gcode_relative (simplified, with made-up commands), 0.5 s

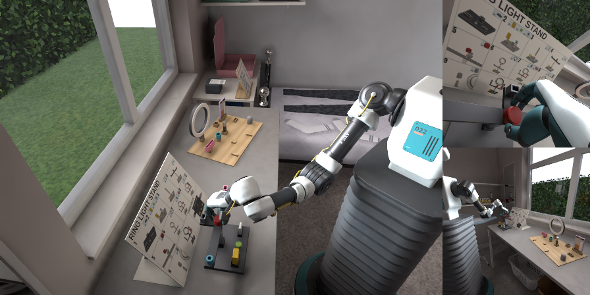R 563 -376 180, -1 1 -100, 30 -96 -1, 32, tips 16 24 124, 24 71 125, 6 71 125, -10 42 58, -22 41 52. Base. Camera 926 125 1002, -48 -61 -63, -76 64 -4

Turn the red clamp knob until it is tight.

G91 G1 X-0.2 Y0.0 Z0.3 A-0.2 B-0.2 C56.8 S34.0
M100 (thumb) -0.3 -1.0 0.0
M100 (ring) 0.1 0.1 2.4
M100 (little) -0.4 -1.1 2.3
